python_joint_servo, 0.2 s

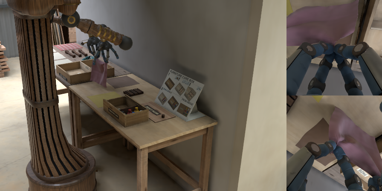R joints 17 63 -93 111 58 -97 2, 516 95 1115, 8 0 -100, 0 100 0, 0, tips 0 -8 180, 116 0 177, 0 11 181, -116 0 177. L joints 77 72 -109 130 63 -73 13, 515 267 1115, 14 -20 -97, -70 67 -24, 1, tips 0 12 179, 13 -1 179, 1 -8 182, -10 1 181. Torso joints 598. Base. Camera -839 -2602 2045, 50 77 -39, 84 -54 1
right.servo_j([0.305, 1.096, -1.630, 1.939, 1.019, -1.688, 0.036])
right.gripper.move(0.000)
right.move_thumb(0.000, -0.008, 0.180)
right.move_index(0.116, 0.000, 0.177)
right.move_middle(0.000, 0.011, 0.181)
right.move_ring(-0.116, 0.000, 0.177)
left.servo_j([1.351, 1.262, -1.907, 2.272, 1.107, -1.276, 0.222])
left.gripper.move(0.001)
left.move_thumb(0.000, 0.012, 0.179)
left.move_index(0.013, -0.001, 0.179)
left.move_middle(0.001, -0.008, 0.182)
left.move_ring(-0.010, 0.001, 0.181)
torso.move(0.598)
base.move(0.000, 0.000, 0.000)

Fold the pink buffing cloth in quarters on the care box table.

right.servo_j([0.305, 1.101, -1.622, 1.918, 1.021, -1.681, 0.015])
right.move_thumb(0.000, 0.001, 0.176)
right.move_middle(0.000, -0.003, 0.174)
left.servo_j([1.332, 1.260, -1.891, 2.247, 1.117, -1.275, 0.213])
left.gripper.move(0.000)
left.move_thumb(0.000, 0.004, 0.174)
left.move_index(0.000, 0.000, 0.171)
left.move_middle(-0.001, 0.011, 0.171)
left.move_ring(0.008, 0.000, 0.170)
